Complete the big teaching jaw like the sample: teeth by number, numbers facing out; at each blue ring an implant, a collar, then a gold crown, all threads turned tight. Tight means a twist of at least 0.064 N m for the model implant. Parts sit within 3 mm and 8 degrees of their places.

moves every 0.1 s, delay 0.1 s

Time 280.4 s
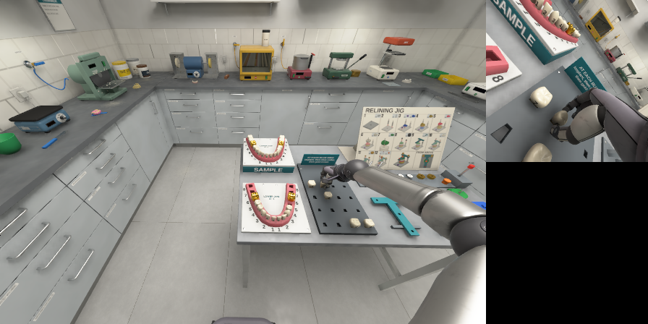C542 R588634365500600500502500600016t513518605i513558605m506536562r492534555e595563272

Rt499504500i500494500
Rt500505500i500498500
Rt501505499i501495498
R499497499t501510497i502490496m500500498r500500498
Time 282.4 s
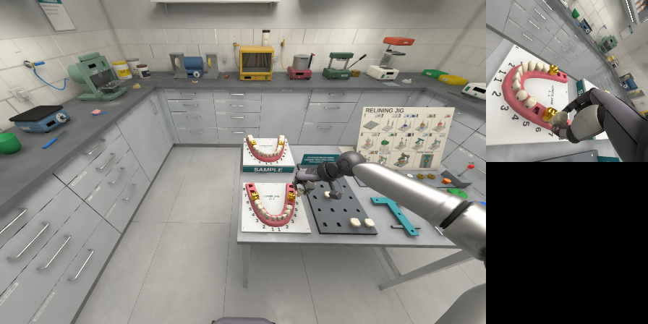C541 R551618342501600500416501554012t513521604i513553605m506538553r492535547e601563264

R485525491500484501500
R494519496
hold
R499503499500499500500
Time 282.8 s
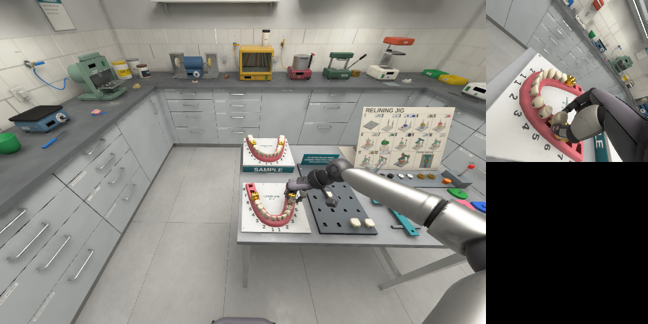C542 R545626339500600500407500537011t513522604i513554605m506538552r491536547e599565267

hold
hold
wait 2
R500500501
R500501502
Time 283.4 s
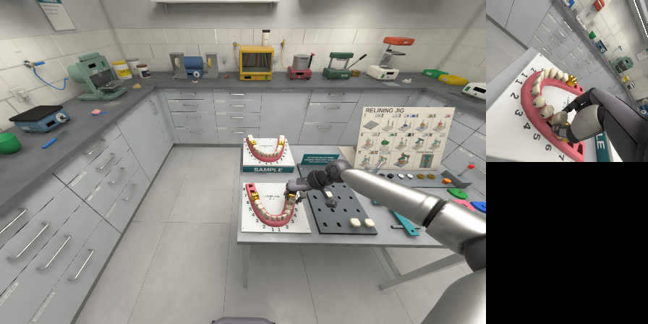C542 R546626339500600500407500536011t513522604i513554605m506538552r491536547e599565268

R500504501
R500507500
R498512500
R497515501
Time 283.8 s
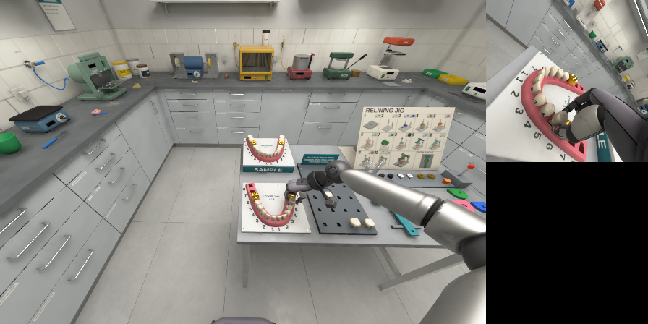C542 R546628339500600500407500536011t513522604i513554605m506538552r491536547e599566268

R497512501
hold
hold
hold
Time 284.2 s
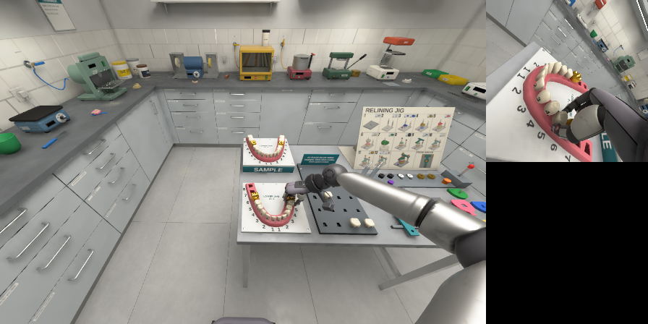C542 R545632339500600500407500536011t513522604i513554605m506538552r491536547e598567269

hold
Rt500507498i501493498
R499498499t500501500i500499500
Rt500499500i500502500
Rt500498500i500503500
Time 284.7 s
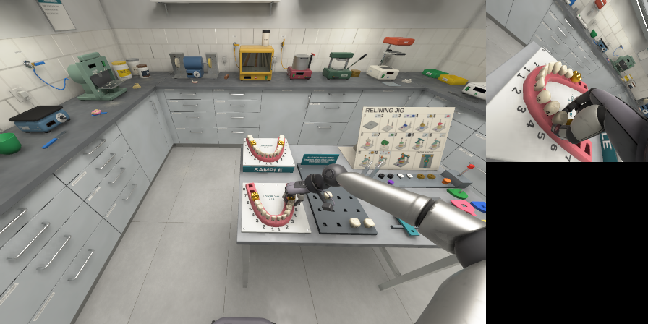C542 R545632339500600500407500536013t513521604i513554605m506538552r491536547e598567270

Rt500497500i500504500
R499498500t500492500i500509500m500499502r500499502
R499489500t500488500i500514500m500499506r500499504
R500480500500502500500m500498506r500500505e502497496
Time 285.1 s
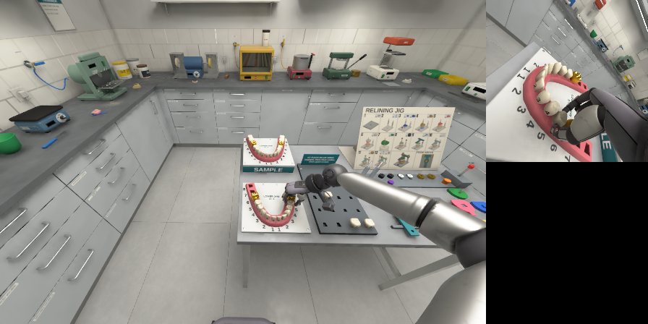C542 R545631339500600500407500536019t513517604i513559605m506537553r491536547e598567269

R503476503500511500500m499499506r501499505e505494490
R507479506500523500500m499500505r501499505e507493486
R514485513500534500500
R519492518500541500500m500501502
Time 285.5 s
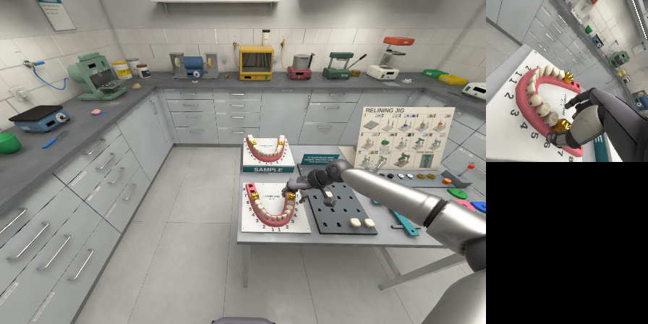C542 R546625340500600500411500546033t513507604i513570605m505536560r492534553e599565267

R523496521500544500500r500500501
R524498522500545500500
R525498523500546500500e496488502
R526498524501546500500e494489506
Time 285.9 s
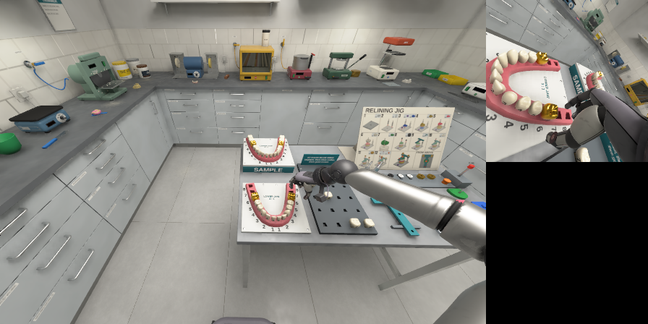C542 R554623347500600499442501582034t513507604i513571605m505536562r492534555e600561265

R527498525501544500500
R529499527501540500500
R534500531501528500500
R537502533
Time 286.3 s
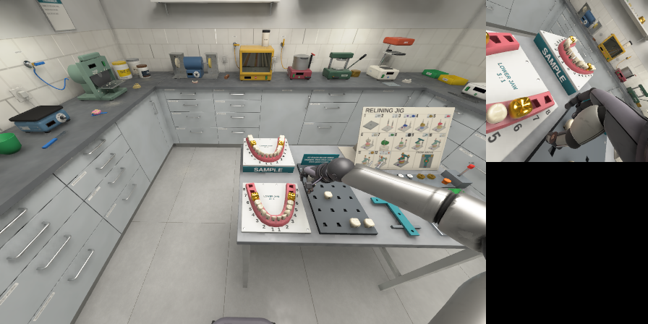C542 R563623355500600499488501599034t513507604i513571605m505536562r492534555e597557268

R532507528
R522511520
R512510510
hold
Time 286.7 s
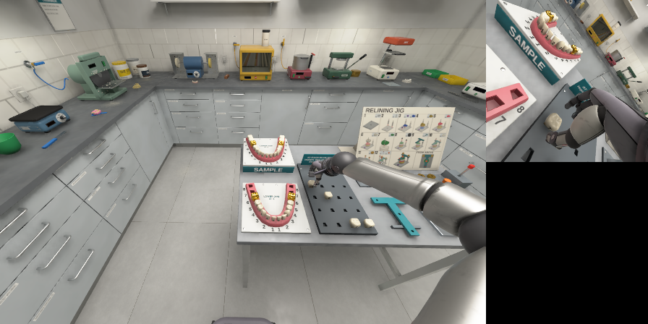C542 R574625364500600500502500600034t513507604i513571605m505536562r492534555e594558273

hold
hold
hold
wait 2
R499505500t499506500i500494500
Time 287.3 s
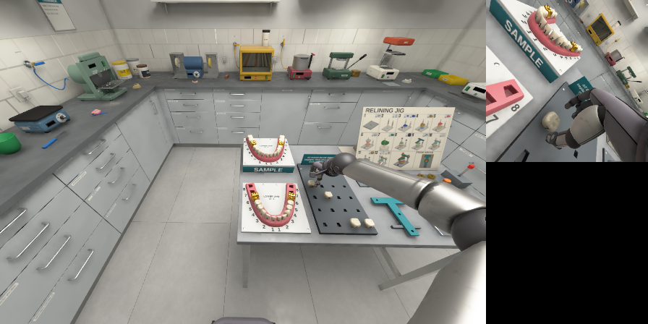C542 R575627366500600500502500600034t513507604i513571605m505536562r492534555e594559274

R499511500
R499515499
R498515499t500504500i500495500
R498512499t500504500i500495500
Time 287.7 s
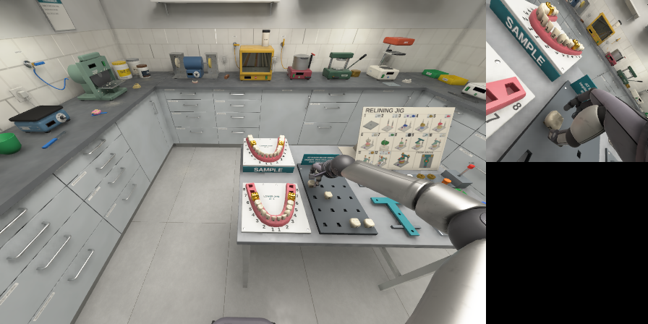C542 R575630366500600500502500600026t512512604i513565605m505536562r492534555e593560274

R499509499
Rt500504500i500496500
Rt500504500i500496500
Rt500504500i500496500
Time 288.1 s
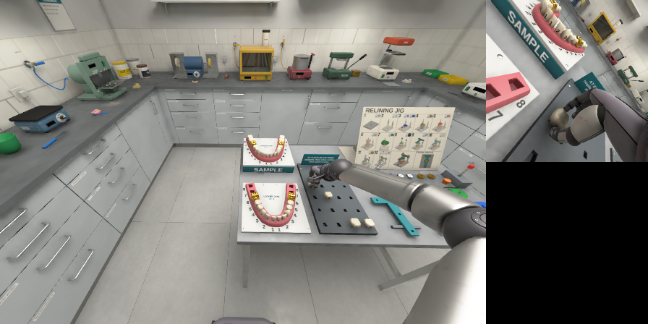C542 R575633366500600500502500600020t512516604i513561605m505536562r492534555e593561275

Rt500504500i500496500
Rt500504500i500501500
Rt500502500i500497500
R499498499t501507498i501492498m500500499r500500499
R499494500t501511497i502485496m500500497r500500497
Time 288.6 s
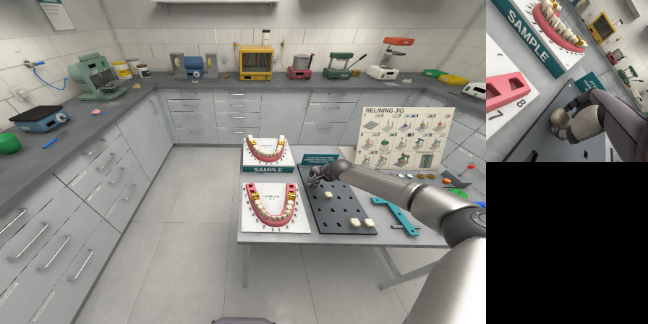C542 R575634366500600500502500600016t513519605i513559606m505536562r492534555e593561275

R499485500t501513497i502485496e503499496
R498475499500502500500t501514497m500500497
R497465499500508500500m500500497r500500498
R493459498500515500500r500500498
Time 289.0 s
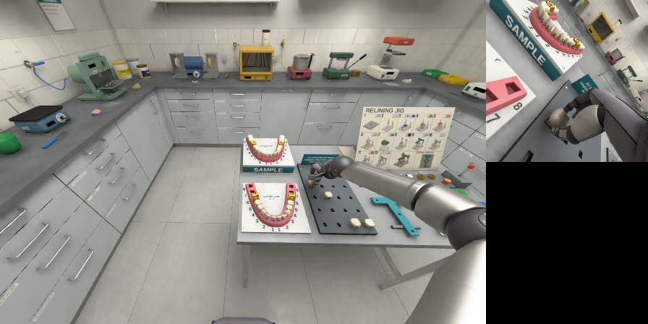C542 R575629366500600500503500600014t513520604i513556605m505537559r492534552e593560274

R475464496500524500500m500500497r500500498
R456473493500531500500e479474513
R441484491500534499500m500500498r500500498e469476523
R434492489500535499500m500500498
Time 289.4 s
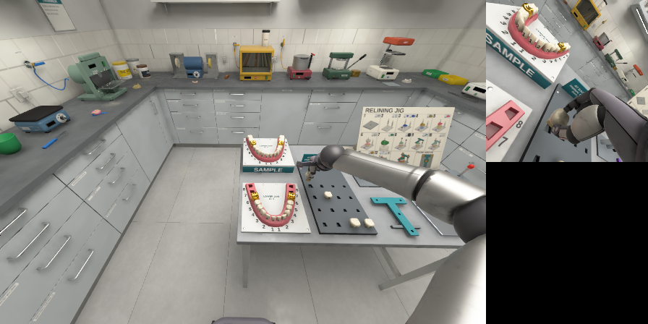C542 R566618364499600499529501596014t513520604i513557605m505537556r492534550e590553275

R431496489501534500500
R430498488501534500500m500501498r500501498
R430499488501534500500e441492533
R430499488500534500500e438499531
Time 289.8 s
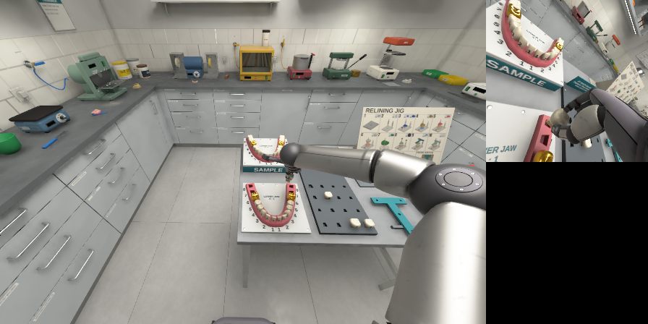C542 R544617361500600500564500577014t513520604i513557605m505537553r492534548e576546285

R430500488500533500500e434504528
R431501488500533500500i502486496r499501499e431509525
R435507489500534500500e432517521
R444515490500533500500e437524517
